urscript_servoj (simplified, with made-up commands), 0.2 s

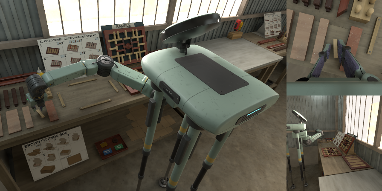R joints -37 106 -96 68 -98 91 90, 524 622 64, 41 10 -91, 24 -97 0, 22. Torso joints 579. Base. Camera -416 611 861, 62 -47 -63, -52 -84 11
servoj([-0.6537, 1.8445, -1.6696, 1.1795, -1.7169, 1.5849, 1.5710])
rq_move(208)
set_torso([0.579])
set_base([0.000, 0.000, 0.0000])

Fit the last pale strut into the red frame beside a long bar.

servoj([-0.6271, 1.8308, -1.6746, 1.2216, -1.7274, 1.5597, 1.5677])
set_base([0.000, 0.000, -0.0001])
